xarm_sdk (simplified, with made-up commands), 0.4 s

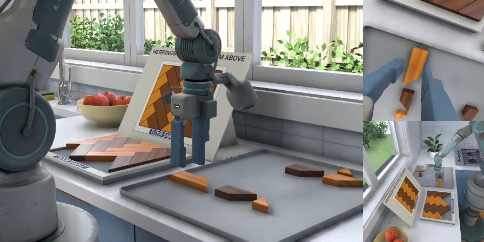R 467 154 56, -2 1 -100, 97 24 -1, 44. Base. Camera -115 -853 379, 47 86 -20, 88 -48 -1
arm.set_servo_cartesian([467.0, 154.3, 55.9, -179.3, -0.7, 103.7])
arm.set_gripper_position(412)
base.move(0.0, 0.0, 0.0)

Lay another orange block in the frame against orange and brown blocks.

arm.set_servo_cartesian([470.5, 149.2, 46.1, -179.5, -0.1, 103.0])
base.move(0.1, -0.2, 0.0)
